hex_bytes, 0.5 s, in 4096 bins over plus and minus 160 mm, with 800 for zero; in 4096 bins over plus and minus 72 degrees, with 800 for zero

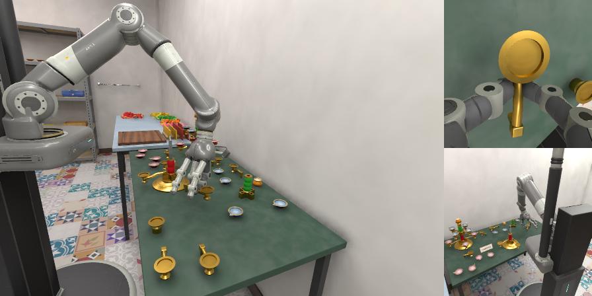R -71 358 700, -9 96 -27, -42 -28 -86, 5, tips 0 -15 175, 30 96 176, 0 13 177, -30 102 174. Base. Camera 455, 1 28 96, 100 -5 0

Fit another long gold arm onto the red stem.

21B51E70E7E4726B06FFF800800800800800800800800800800800800800800800
